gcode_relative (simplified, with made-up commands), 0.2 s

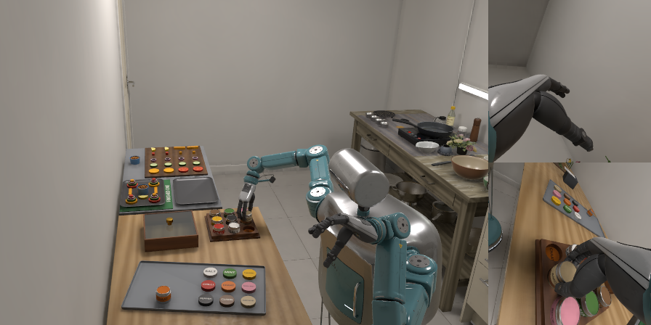R 209 -613 60, 0 0 -100, 82 58 0, 43, tips 15 17 124, 24 75 125, 6 75 125. L 455 260 468, 88 9 -46, -45 -8 -89, 96, tips 15 12 123, 21 -106 124, 4 -106 125. Base. Camera 1036 1012 1059, -41 -83 -38, -90 44 3

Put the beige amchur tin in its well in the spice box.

T1 G91 G1 X0.3 Y-0.5 Z-10.6 A0.0 B0.0 C0.0 S28.0
